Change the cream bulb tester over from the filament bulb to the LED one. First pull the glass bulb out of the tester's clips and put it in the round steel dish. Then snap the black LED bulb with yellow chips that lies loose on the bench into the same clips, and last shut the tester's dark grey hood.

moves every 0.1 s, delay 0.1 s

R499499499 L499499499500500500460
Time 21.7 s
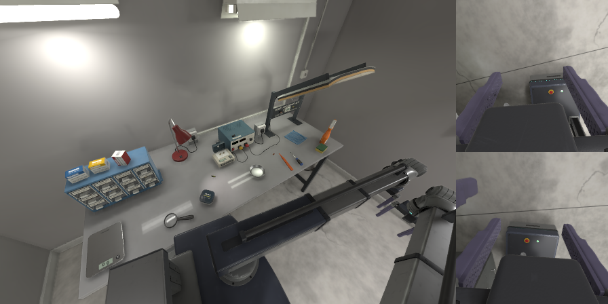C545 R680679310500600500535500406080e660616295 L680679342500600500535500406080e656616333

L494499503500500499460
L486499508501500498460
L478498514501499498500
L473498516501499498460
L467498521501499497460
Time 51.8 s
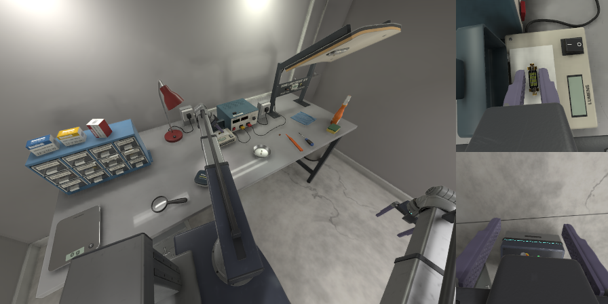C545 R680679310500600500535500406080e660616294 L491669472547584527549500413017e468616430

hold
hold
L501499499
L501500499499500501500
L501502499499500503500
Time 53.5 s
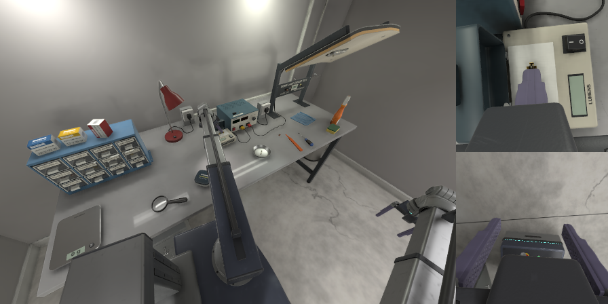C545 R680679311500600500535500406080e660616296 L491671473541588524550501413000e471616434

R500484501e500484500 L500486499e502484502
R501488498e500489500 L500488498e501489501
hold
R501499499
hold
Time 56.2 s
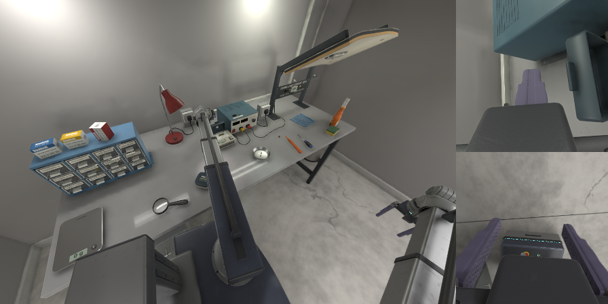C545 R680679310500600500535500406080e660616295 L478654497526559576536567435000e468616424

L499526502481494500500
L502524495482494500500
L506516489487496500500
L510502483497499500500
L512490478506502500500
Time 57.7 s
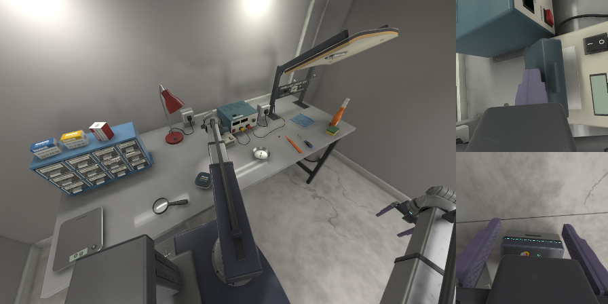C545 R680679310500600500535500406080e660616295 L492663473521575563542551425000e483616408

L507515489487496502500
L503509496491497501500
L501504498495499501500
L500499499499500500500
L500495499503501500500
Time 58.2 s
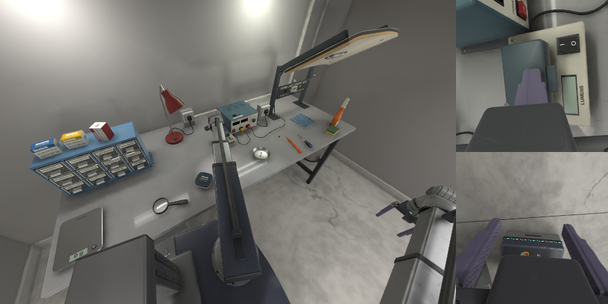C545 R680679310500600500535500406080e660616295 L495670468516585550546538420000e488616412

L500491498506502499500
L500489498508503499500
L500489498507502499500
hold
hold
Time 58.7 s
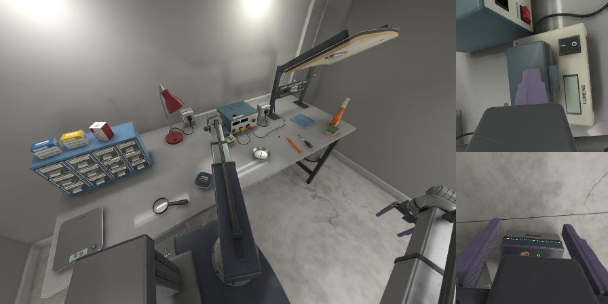C545 R680679310500600500535500406080e660616295 L495667468519581556544544422000e487616407

hold
L501495496503501500540
L501491491506502500540
L501483483511504500540
L502477478515505500540
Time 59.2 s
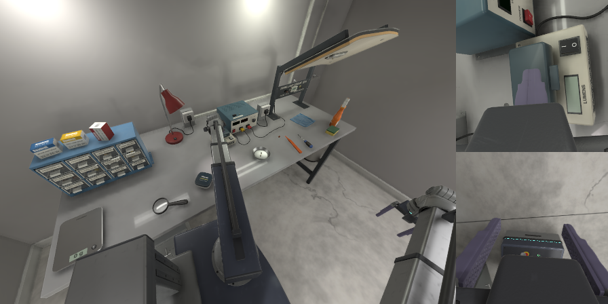C545 R680679310500600500535500406080e660616295 L495665466520577561543549424000e486616401

L502473475517506500540
L503472476517505501540
L502477481514504501540
L501483487510503501539
L500490494
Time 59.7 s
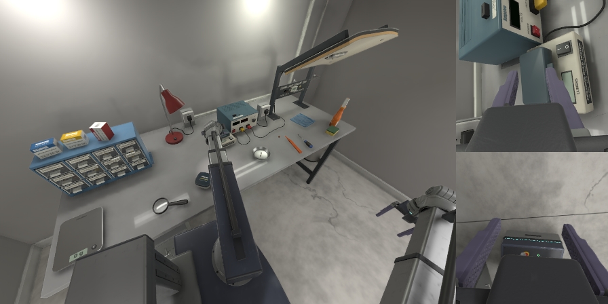C545 R680679310500600500535500406080e660616295 L496654456525561575537566435040e485616384

hold
hold
hold
hold
hold
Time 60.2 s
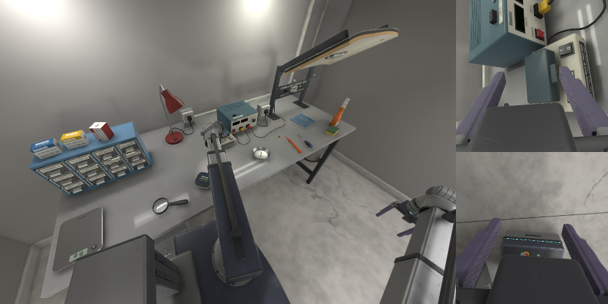C545 R680679310500600500535500406080e660616295 L495652455526558578536569437070e484616382

hold
hold
hold
hold
hold
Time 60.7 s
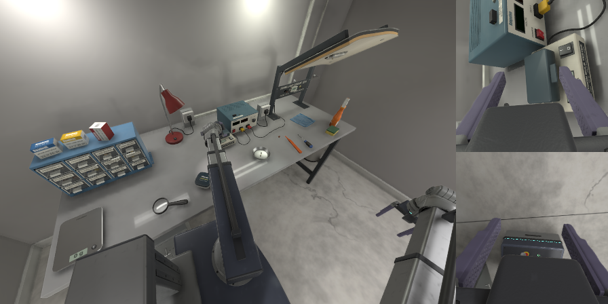C545 R680679310500600500535500406080e660616295 L495652455526558578536569437070e484616382

hold
hold
hold
hold
hold
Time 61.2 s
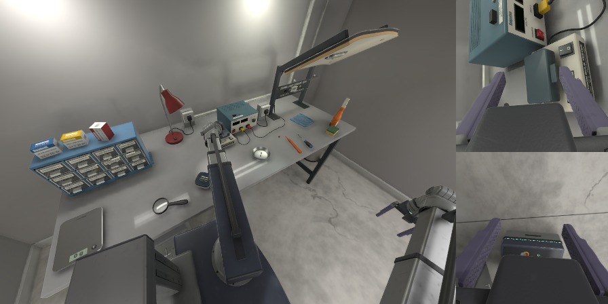C545 R680679310500600500535500406080e660616295 L495652455526558578536569437070e484616382

done
